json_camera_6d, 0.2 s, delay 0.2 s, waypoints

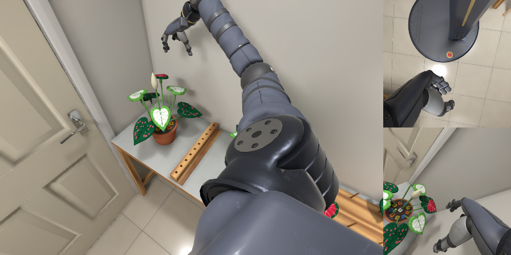R -55 -312 743, 9 51 85, -92 -29 27, 90, tips 15 -6 125, 24 100 125, 6 99 125, -10 40 66, -22 39 59. L -52 1000 508, 22 97 -7, 9 -9 -99, 21, tips 15 -29 124, 21 -64 125, 4 -65 125, -12 -65 122, -28 -67 109. Base. Head -56 49. Camera 1636, 0 -66 -75
{"right": {"position": [-0.055, -0.312, 0.743], "rotation": [-0.383, 0.809, -0.446, -0.919, -0.286, 0.270], "gripper": 0.090, "thumb": [0.015, -0.006, 0.125], "index": [0.024, 0.100, 0.125], "middle": [0.006, 0.099, 0.125], "ring": [-0.010, 0.040, 0.066], "little": [-0.022, 0.039, 0.059]}, "left": {"position": [-0.052, 1.000, 0.508], "rotation": [0.972, -0.209, 0.103, 0.087, -0.088, -0.992], "gripper": 0.021, "thumb": [0.015, -0.029, 0.124], "index": [0.021, -0.064, 0.125], "middle": [0.004, -0.065, 0.125], "ring": [-0.012, -0.065, 0.122], "little": [-0.028, -0.067, 0.109]}, "base": [0.000, 0.000, 0.000], "head": [-0.977, 0.849]}

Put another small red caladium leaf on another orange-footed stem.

{"right": {"position": [-0.052, -0.312, 0.742], "rotation": [-0.383, 0.805, -0.453, -0.920, -0.287, 0.266], "gripper": 0.089, "thumb": [0.015, -0.006, 0.125], "index": [0.024, 0.100, 0.125], "middle": [0.006, 0.099, 0.125], "ring": [-0.010, 0.040, 0.065], "little": [-0.021, 0.039, 0.058]}, "left": {"position": [-0.050, 1.001, 0.507], "rotation": [0.975, -0.201, 0.099, 0.083, -0.086, -0.993], "gripper": 0.021, "thumb": [0.015, -0.029, 0.125], "index": [0.021, -0.064, 0.125], "middle": [0.004, -0.065, 0.126], "ring": [-0.012, -0.065, 0.122], "little": [-0.028, -0.067, 0.109]}, "base": [-0.108, 0.000, 0.000], "head": [-0.977, 0.849]}
